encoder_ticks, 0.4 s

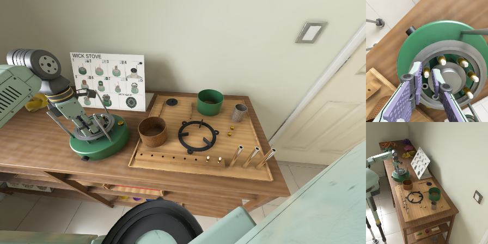R joints -69 105 76 100 72 100 39, 690 132 130, 0 -1 -100, 96 28 0, 18. Torso joints 606. Base. Head -28 46. Camera 227 -38 507, 61 -33 -72, -47 -88 0
1265,3248,2911,3190,2865,3188,2487,18,606,0,0,2048,1730,2572

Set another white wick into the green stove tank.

1230,3274,2853,3226,2817,3221,2497,18,606,0,0,2048,1730,2572
